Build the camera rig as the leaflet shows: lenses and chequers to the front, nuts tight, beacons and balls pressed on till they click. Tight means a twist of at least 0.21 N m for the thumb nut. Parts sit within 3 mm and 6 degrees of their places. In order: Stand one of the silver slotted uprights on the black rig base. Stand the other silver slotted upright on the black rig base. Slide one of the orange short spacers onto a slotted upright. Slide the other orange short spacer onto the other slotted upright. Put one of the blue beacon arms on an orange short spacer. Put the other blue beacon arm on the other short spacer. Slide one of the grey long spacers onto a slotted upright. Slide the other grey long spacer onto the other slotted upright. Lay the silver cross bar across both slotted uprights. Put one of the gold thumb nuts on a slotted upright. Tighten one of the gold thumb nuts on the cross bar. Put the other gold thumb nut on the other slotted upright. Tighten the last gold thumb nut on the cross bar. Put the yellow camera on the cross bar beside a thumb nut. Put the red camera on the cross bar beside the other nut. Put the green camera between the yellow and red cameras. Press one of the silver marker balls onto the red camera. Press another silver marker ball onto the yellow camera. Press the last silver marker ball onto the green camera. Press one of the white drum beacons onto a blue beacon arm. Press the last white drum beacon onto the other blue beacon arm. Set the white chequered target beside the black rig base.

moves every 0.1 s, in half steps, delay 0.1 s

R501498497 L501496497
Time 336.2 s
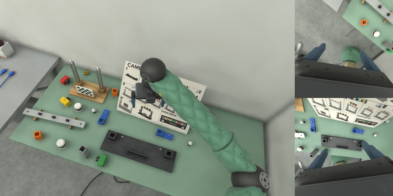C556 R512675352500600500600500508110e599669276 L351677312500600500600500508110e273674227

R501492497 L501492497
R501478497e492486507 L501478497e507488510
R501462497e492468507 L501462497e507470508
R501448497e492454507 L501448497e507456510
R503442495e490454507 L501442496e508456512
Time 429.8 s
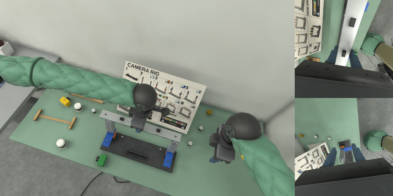C556 R570670301500600500471500404048e594611176 L504683331499600500470500405035e378621345

L503510497e525514494
Re500500513 Le514512498
hold
L497498497
hold
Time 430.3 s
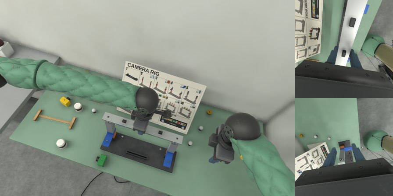C556 R570670301500600500471500404048e594611176 L506686331500600500470500405035e380622344

hold
hold
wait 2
L496496499
L496498501
L496502501
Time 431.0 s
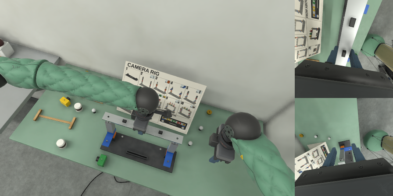C556 R570669301500600500471500404048e594611176 L506686331500600500470500405035e380622344

L498506501
L497508499
L497506499
L497506499
L497504499
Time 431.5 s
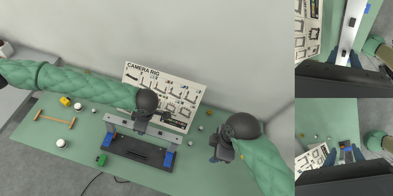C556 R570669301500600500471500404048e594611176 L507689331500600500470500405035e380624344

hold
hold
hold
L497504497
L497512497
L497512497
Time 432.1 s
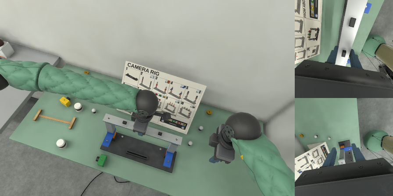C556 R570669301500600500471500404048e594611176 L507690331500600500470500405035e380625344

L497508499500500500518
hold
L497498499
hold
L497496499
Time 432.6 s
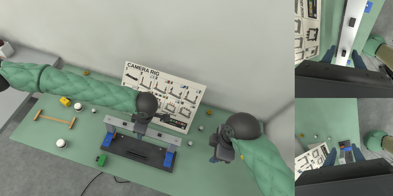C556 R570669301500600500471500404048e594611176 L507693331500600500470500405053e380626344

L497488499
L496476499
L490462507500496500500
L481454519500492500500e496482501
Re500498515 L468458537499486498500e476482503
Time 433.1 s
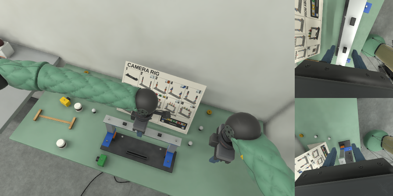C556 R570670301500600500471500404048e594611176 L506688332500600500472500404053e380624344

L455466556499480496500e459490509
Re500506513 L441482573499474496500e447506512
L435492581499470496500e443514512
L435508581500468494500e444516509
Re500504513 L435528579501468496500e447526510
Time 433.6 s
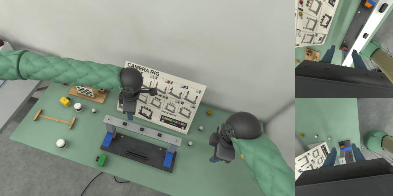C556 R570669301500600500471500404048e594610176 L493683349503600500493500400053e365621347

L439532580501470496500e454530506
L440532582501470496500e455528504
L437544579501468496500e459536502
L437542581503468495500e458536501
Re501506516 L437540581503468495500e461530502
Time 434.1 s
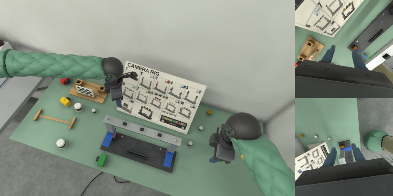C556 R570669301500600500471500404048e595610176 L477693370507600502521500402053e349627349

L437540581503468495500e468532499
L437538581503470495500e470528499
L437538579503470495500
L435540581503468495500
L437538581503468495500
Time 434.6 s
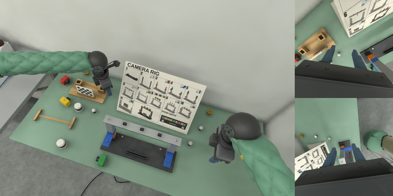C556 R570669301500600500471500404048e595612176 L461704392511599506548500412053e336633349

L437540581503468497500e491530497
L437540581503468497500e492524496
L437540581505470496500e499526498
L437542581505470496500e499530496
L437538579505470496500e503532497
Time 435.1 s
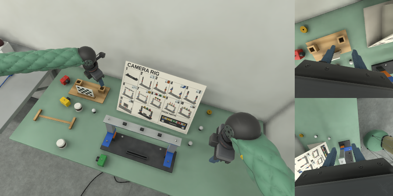C556 R570669301500600500471500404048e595611176 L445716413511599511570500429053e329638348

L435538581505468496500e508528498
L435540581505468496500
L437538579505470496500
L437538579506470498500
L437540579506468498500
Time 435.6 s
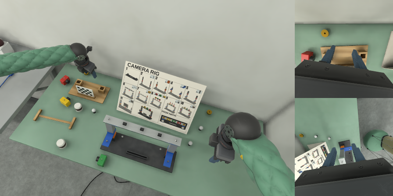C556 R570669301500600500471500404048e595612176 L429726435510598518587500451053e326644347

L444542570506472498500e542530499
L453540559504478499500
L470532537504486499500
L481526519502490499500
L492512507
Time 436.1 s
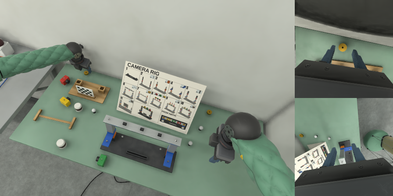C556 R570670301500600500471500404048e595611176 L417737450507597522595500470053e330650346

L498504501
hold
hold
hold
L499510496502500499500
L501522496
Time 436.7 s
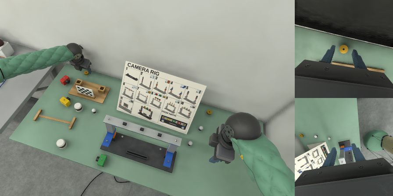C556 R570669301500600500471500404048e595611176 L417739451507597523596500471053e331652346

L501526496
L499518498
hold
L495500497
L495496497502500499464
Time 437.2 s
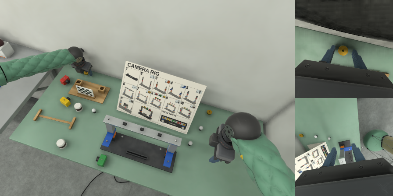C556 R570670301500600500471500404048e595611176 L418744450507597523596500471053e332655345

hold
hold
hold
L499494498
L501486496
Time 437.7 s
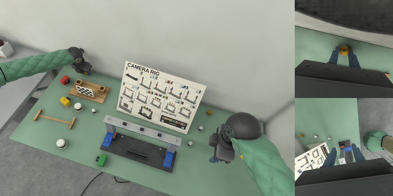C556 R570669301500600500471500404048e595611176 L418744450507597524596500471028e332655345

L501476491
L507460477500494500500e510482505
L516448459500488500500
L528442437500484500500
L534444422497480499500
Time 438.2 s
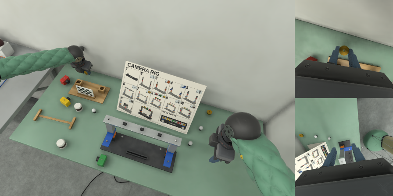C556 R570669301500600500471500404048e595612175 L420737446506597525597501475028e328650346

L538446415497476499500
L541446412500474500500e508480504
L541446410500476500500e510474505
L541446410498476501500
L541446410497474499500
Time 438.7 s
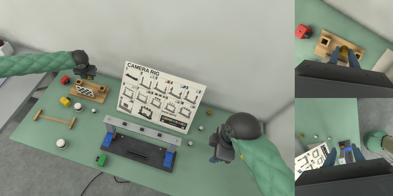C556 R570670301500600500471500404048e595611176 L431722422501597526600500497028e322641346

L544446406497474499500
L543448409498476501500e533484506
L544446406500476500500e538482507
L543446409500474500500e540484506
L541446410500474500500e542488506
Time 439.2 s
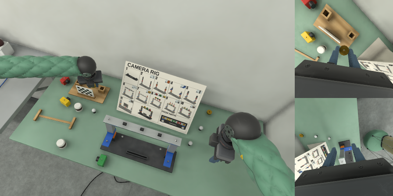C556 R570669301500600500471500404048e595611176 L443709399495597525598500519028e325635347

L542444407498474501500e546484506
Re499496517 L542446407498476501500e550486505
L542446407498476501500e552490505
L543444409500476500500e554488504
L541446405500474500500e562488504
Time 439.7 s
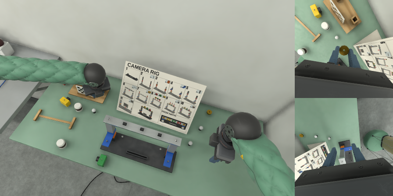C556 R570669301500600500471500404048e594611176 L454695375490597523591500541028e332630349

Re499498517 L540450408500474500500e561486502
L543444409499474498500e568482502
L542448407497476499500
L538452415498478501500
L533466425500480500500
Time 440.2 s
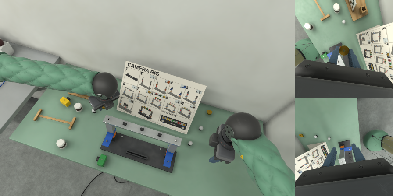C556 R570670301500600500471500404048e594611176 L464684355486597520581499559028e345625349

L523484447500484500500
L512496465500490500500
L505506482
L500508494
hold
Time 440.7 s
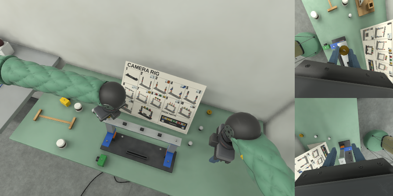C556 R570669301500600500471500404048e594610176 L471681342483597519574500568028e354625349

L497500499
hold
hold
L497500497
L497504499
L497508499
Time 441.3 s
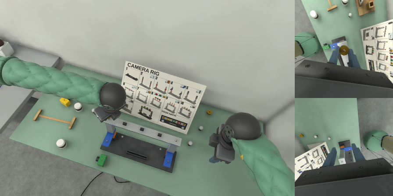C556 R570669301500600500471500404048e594611176 L471682342483597519574500568028e354625349

L497508499
L497508499
L497508499e510508499
Re500502515 L497508499e510506497
L497508497e510508499
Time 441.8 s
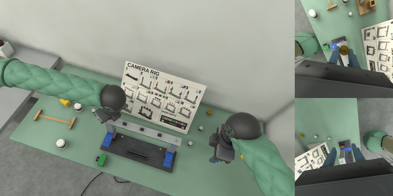C556 R570669301500600500471500404048e594610176 L471685342483597519574500568028e354627349

L497510497e510516499
L497506499e510512499
L497510499e510514499
L497506499e508506500
hold
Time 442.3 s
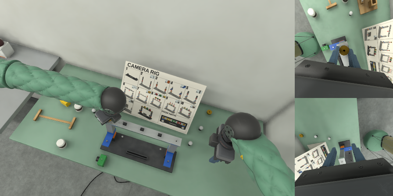C556 R570670301500600500471500404048e594611176 L471688342483597519574500568028e354628349

hold
L497496499
hold
hold
hold
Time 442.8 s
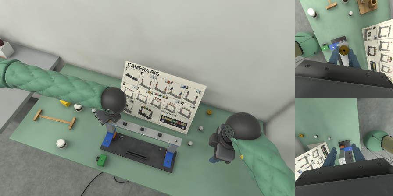C556 R570670301500600500471500404048e595611176 L471688342483597519574500568028e354628349

hold
hold
L497498499500500500514
L497498499500500500510
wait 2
L497496499497498497500
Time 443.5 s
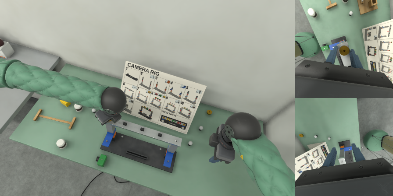C556 R570669301500600500471500404048e594611176 L471688342483597519574500568038e354628349

L497498499491498490500
L496500499485500486500
L496500499479500481500
L497498499479500481500
L497500499483500485500
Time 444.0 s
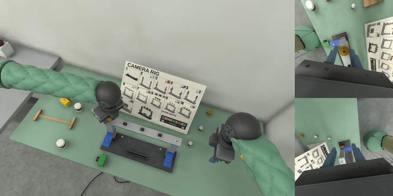C556 R570669301500600500471500404048e594611176 L471688342492599509573500568038e349632349

L497500499488502489500
hold
hold
hold
hold
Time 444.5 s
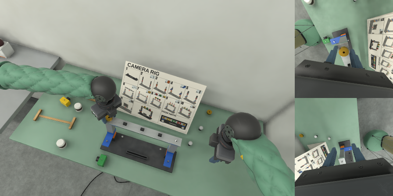C556 R570669301500600500471500404048e594611176 L471689342500600500574500568038e344637349

L497496499500500500479
hold
hold
hold
L497498497500522500500
L497498497500564500500
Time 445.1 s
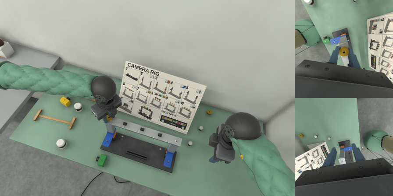C556 R570669301500600500471500404048e594611176 L471688342500600500574500568028e344637349

L497498497499596498500e508498500
L497498499500608500500
L497498499500610500500e511490501
L497498499500610500500
L497498499500610500500
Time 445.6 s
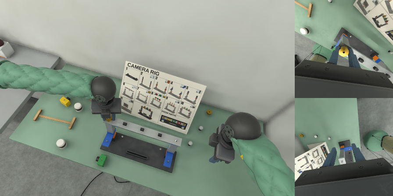C556 R570669301500600500471500404048e595610176 L471689342500600500600500496028e344635349

L497498499500610500500e513498500
L497498499500612500500
L497498499500614500500
L497498497500616500500e508500500
L497498497500614500500
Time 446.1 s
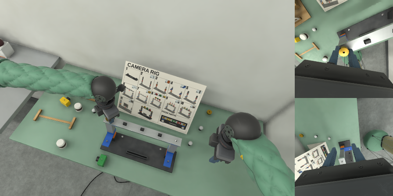C556 R570669301500600500471500404048e594611176 L471689342500600500550500414028e344633349

L497498499500614500500e513496500
L497498499500616500500
L497498499500614500500e513496500
L497498499500616500500
L497498499500614500500
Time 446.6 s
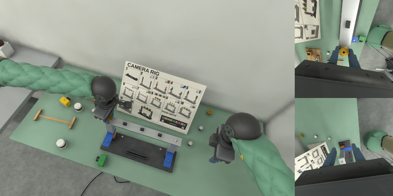C556 R570669301500600500471500404048e594611176 L471689342500600500452500412028e344631349

L496498499499616498500e506500500
L496498499499614498500
L497498499500612500500
L497498497502612499500
L497498499502610499500e515502500
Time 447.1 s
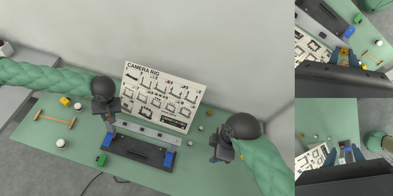C556 R570669301500600500471500404048e595611176 L471689342500600500400500495028e344630349

L497498499500610500500
L497498499500610500500e515500500
L497498499500610500500
L497498499500610500500e513496500
L497498499500584500500
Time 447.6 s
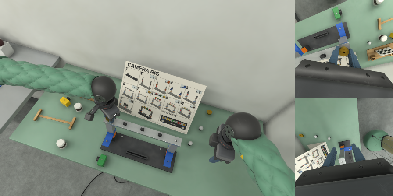C556 R570669301500600500471500404048e595610176 L471689342500600500434500575028e344629349

L497498499499542498500
hold
L497498497500502500500
hold
hold
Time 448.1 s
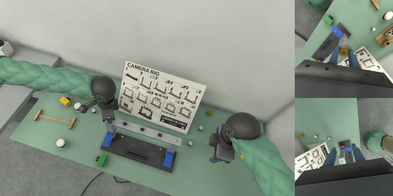C556 R570669301500600500471500404048e594611176 L471689342500600500476500597028e344628349

L497498499500500500515
L497498499500500500511
hold
hold
hold
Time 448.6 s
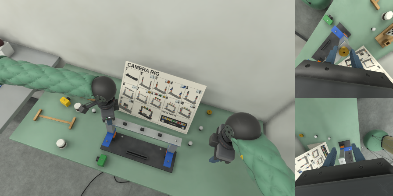C556 R570669301500600500471500404048e594611176 L471689342500600500477500597039e344628349

L497496499500474500500
L497496499500434500500
L497498499500404500500e508512500
L497498499500398500500
L497496499500396500500e508508500
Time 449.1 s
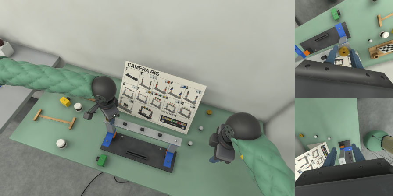C556 R570669301500600500471500404048e595611176 L471689342500600500433500575039e344629349

L497498497500394500500
L497496499502392499500e508508500
L497498499500394500500
L497496499500390500500e513504500
L497498497500388500500
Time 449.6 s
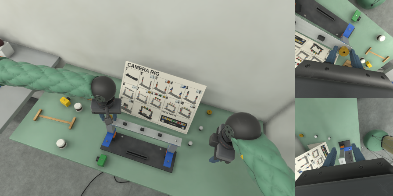C556 R570669301500600500471500404048e595610176 L471689342500600500400500499039e344630349

L497496499500388500500
L497494499500388500500e508510500
L496498499500388500500
L497498499500384500500e510512499
L497498497498386501500
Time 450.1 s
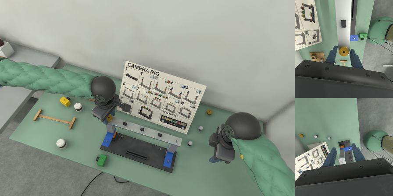C556 R570669301500600500471500404048e595611176 L471689342500600500457500410039e344631349

L497496497500386500500e515508500
L497500499500386500500
L500496500500386500500
L497496499500388500500e508508500
L497498497500386500500
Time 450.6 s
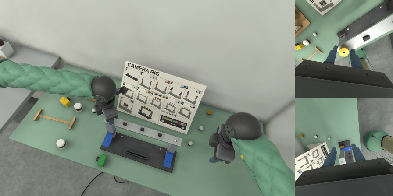C556 R570669301500600500471500404048e595611176 L471689342500600500555500416039e344633349

L496496499500386500500
L497498499500390500500e510516499
L497496499500394500500
L497496499500394500500e510512499
L497498499499394498500
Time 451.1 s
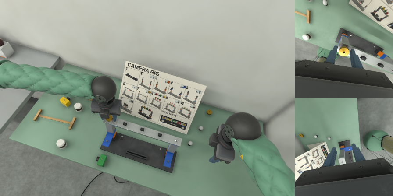C556 R570669301500600500471500404048e595611176 L471689342500600500600500500039e344635349

L497498499500394500500e510512499
L497498497500394500500
L497496499500396500500
L497498499500424500500
L497496499500462500500
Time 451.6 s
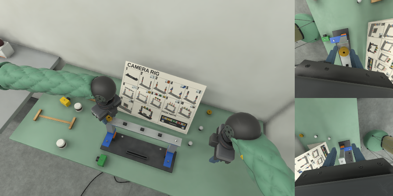C556 R570669301500600500471500404048e595611176 L471689342500600499559500580039e344638349

Le513498500
L497498497502498499478
hold
hold
L497496499
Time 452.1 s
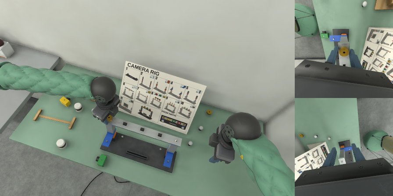C556 R570669301500600500471500404048e595611176 L471689342500600500551500586029e344637349

L497496499500502500500
L497496499500528500500
L497496499500566500500
L497496499500594500500e513496500
L497496499500604500500
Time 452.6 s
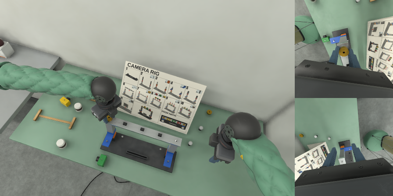C556 R570669301500600500471500404048e595611176 L471689342500600500575500566028e344637349

L497496499500606500500
L497496499500606500500e513496500
L497496499500608500500
L497496499500608500500e513494500
L497496499500608500500
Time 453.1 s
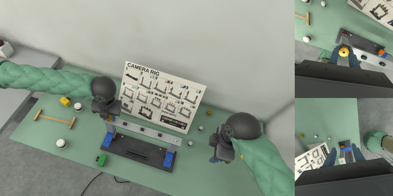C556 R570669301500600500471500404048e595611176 L471689342500600500597500477028e344635349

L497496499500610500500e513496500
L497496497500612500500
L497496497500612500500e513494500
L497496499500614500500
L497496499499614498500
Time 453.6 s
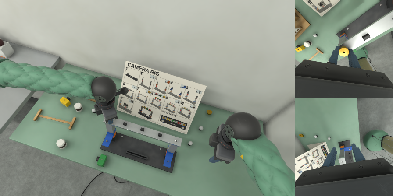C556 R570669301500600500471500404048e595611176 L471689342500600500533500406028e344633349

L497496499499616498500e508502500
L497496499500614500500
L497496497500616500500
L497496497500612500500e513500500
L497496499500614500500
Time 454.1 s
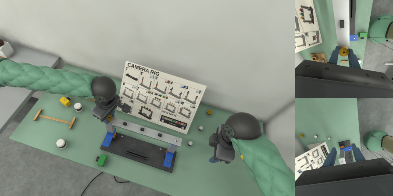C556 R570670301500600500471500404048e595610176 L471689342500600500437500423028e344632349

L497496499500614500500e513498500
L497496499499610498500
L497496499499610498500e513496500
L497496499500610500500
L497496499502606499500
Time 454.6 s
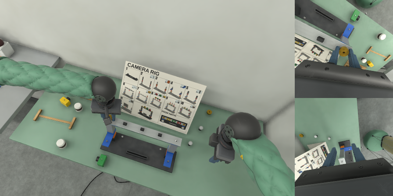C556 R570669301500600500471500404048e595611176 L471689342500600499401500513028e344630349

L497496499501608497500e508504500
L497496499499608498500
L497496499500604500500
L497496497502604499500e513498500
L497496497499580498500
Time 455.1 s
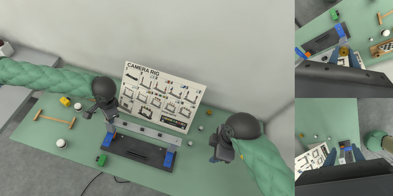C556 R570669301500600500471500404048e595610176 L471689342500600500444500583028e344629349

L497496499499538498500
L497496499500510500500
hold
L497496497500500500515
L497496499500500500511
